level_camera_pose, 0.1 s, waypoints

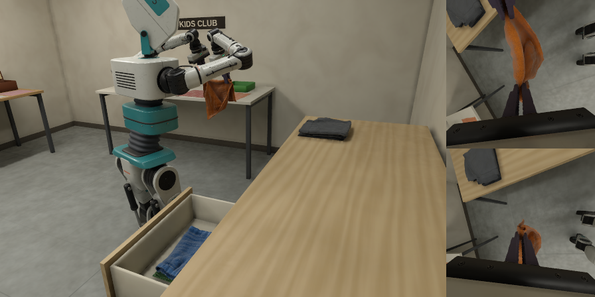R 17 280 1769, 24 94 24, -68 34 -65, 8. L -111 280 1896, 24 94 24, -68 34 -65, 8. Base. Camera 1436, -1 36 93, 100 3 0
R504570692524594524432534435008 L472570724524594524432534435008 B500500500

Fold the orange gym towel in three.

R504570692524594524431534436006 L472570724524594524432534435007 B532498431
